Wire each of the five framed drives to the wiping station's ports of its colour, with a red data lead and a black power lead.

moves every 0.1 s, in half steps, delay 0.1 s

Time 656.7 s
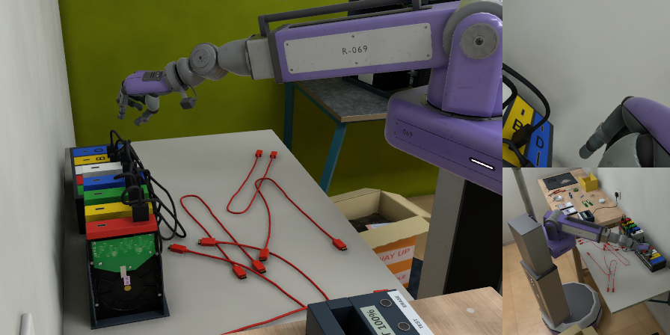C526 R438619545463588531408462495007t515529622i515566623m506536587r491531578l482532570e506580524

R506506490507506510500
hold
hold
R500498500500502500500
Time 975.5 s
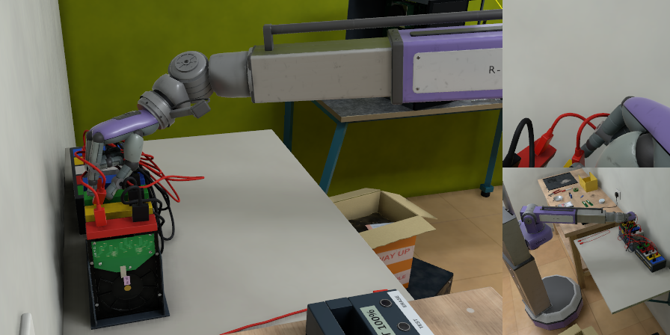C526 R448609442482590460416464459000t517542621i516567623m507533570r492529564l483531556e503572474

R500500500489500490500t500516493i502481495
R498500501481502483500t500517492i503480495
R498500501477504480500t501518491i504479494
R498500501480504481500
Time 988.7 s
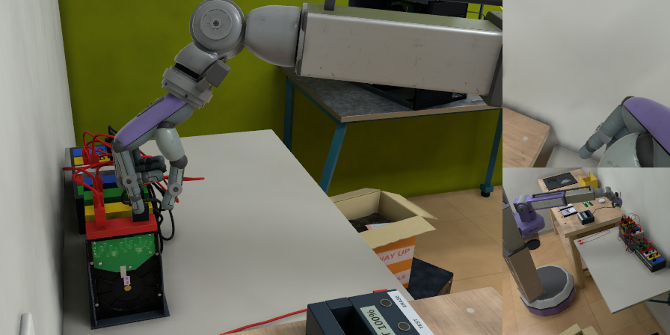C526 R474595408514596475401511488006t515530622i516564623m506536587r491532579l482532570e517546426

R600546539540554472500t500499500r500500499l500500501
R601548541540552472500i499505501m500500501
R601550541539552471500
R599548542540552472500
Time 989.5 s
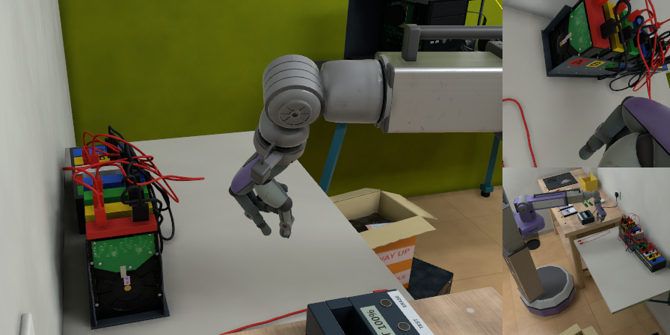C526 R511613423540592504426530560005t515531622i515564623m507536587r491532578l482532570e539558408

R596558543537550471500
R595560542536550474500
R592564541536548474500
R590568542535546475500
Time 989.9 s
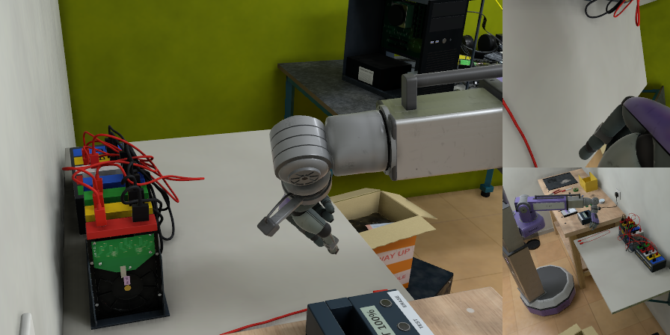C526 R531624432557582508456523587005t515531622i515564623m507536587r491532578l482532570e542572407

R588572541531542477500
R573570534524532480500
R557566526516522486500
R534556517508512494500
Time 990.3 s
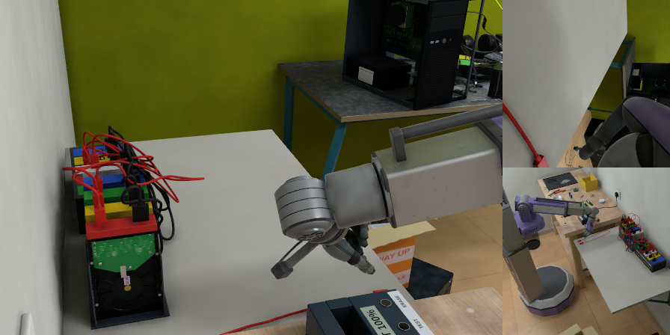C526 R549639439572570505486507599005t515531622i515564623m507536587r491532578l482532570e544590410

R521546508
R508528503
hold
hold
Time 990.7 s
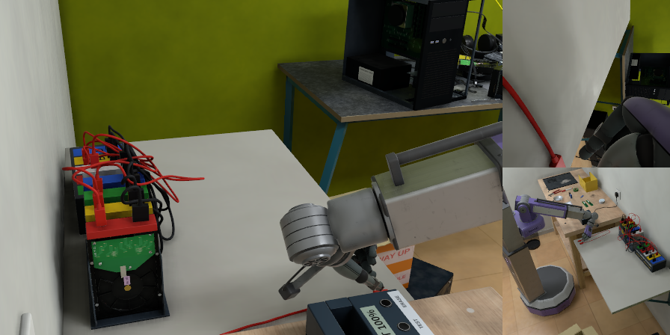C526 R553647441573568504490505599005t515531622i515564623m507536587r491532578l482532570e546600412

hold
hold
R512514501501498497500
R519528502500498496500
R516532501
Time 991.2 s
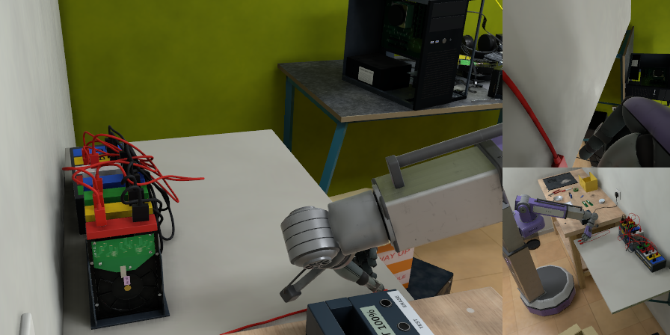C526 R554648441573568505489505599005t515531622i515564623m507536587r491532578l482532570e546601412

R507524501
R503516501
R500512500
R500508500
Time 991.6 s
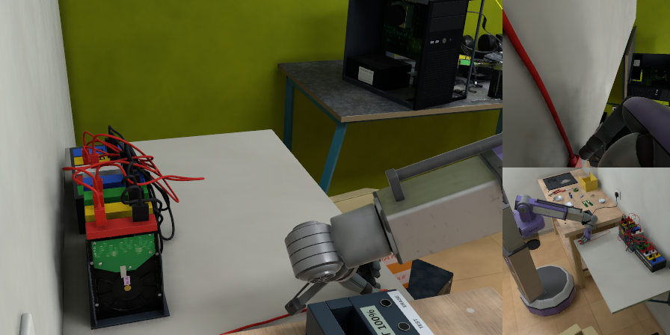C526 R556653441574567505489505599005t515531622i515564623m507536587r491532578l482532570e547605412

R500506500
hold
R500506500500500500500
hold
hold
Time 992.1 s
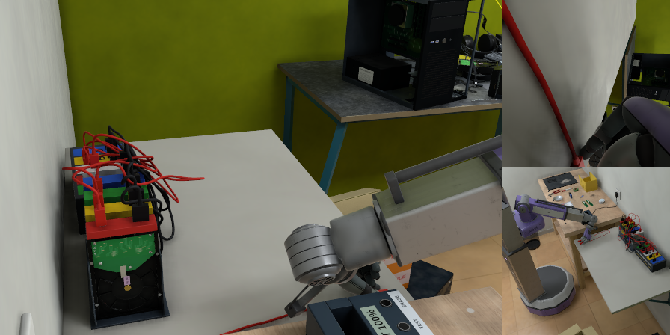C526 R556654441574567505489504599005t515531622i515564622m507536587r491532578l482532570e547606412

Rt500503500i501497499
Rt500505500i501495499
Ri500498500
Rt500504500i500501500
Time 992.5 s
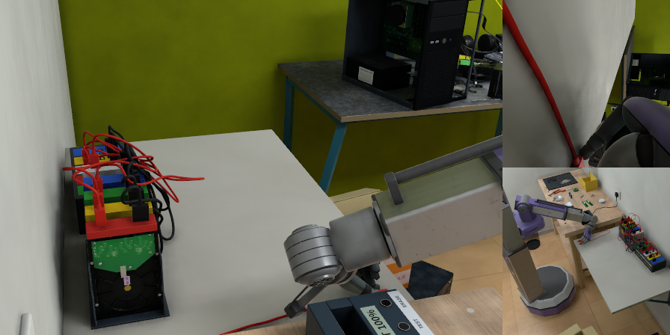C526 R556654441574567506489504599002t515534622i515564622m507536587r491532578l482532570e547607412

Rt500504500i500499500
Ri500497499
Rt501501499
Rt501506497i501491498m500499497r500499497l501500498
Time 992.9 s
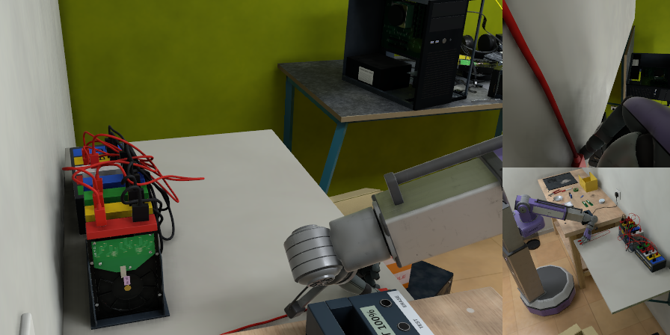C526 R556654441574567506489504599000t514536622i515564622m507536587r491532578l482532570e547607412

Rt502511495i502486497m500498496r500499496l502499496
Rt502512495i503484496m500498496r500499496
Rm500498496r500499496l502499496
Rm500498496r500499496l501499496
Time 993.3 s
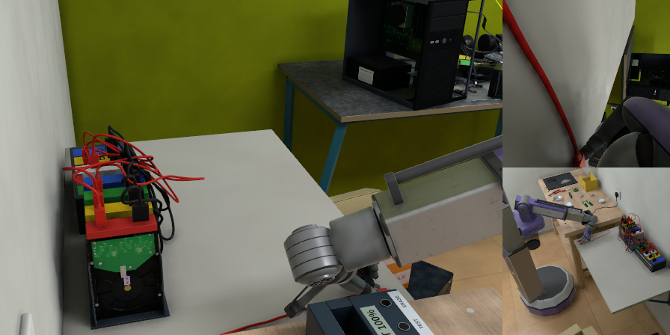C526 R556654442574567506489504599000t515538620i516564622m507534583r491531575l483531566e547607412

R502502499m500498496r500499496l501499496
R502494499m500499496r500499496l501499496
R502486499t501510496m500499496r500499496l501500497
R502476499t500508497i501487497m500499496r500499496l501500497
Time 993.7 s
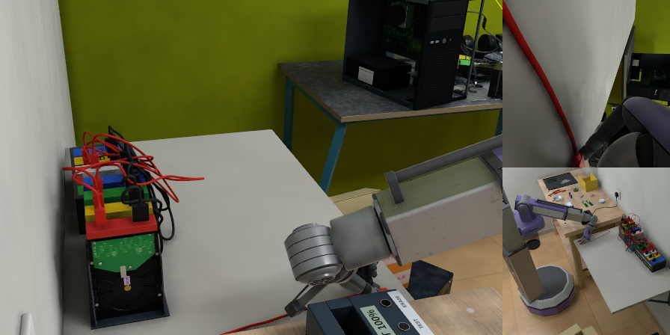C526 R556653441574567505489504599000t515538621i517563622m507533579r492529571l484530561e547606412

R500466500t500504499i500493499m500499496r500499496
R500456500t500503499i500494499r500499496l500501499
R500460500i501495499m500501498r500500497
Rt501505498i501496499l500501501
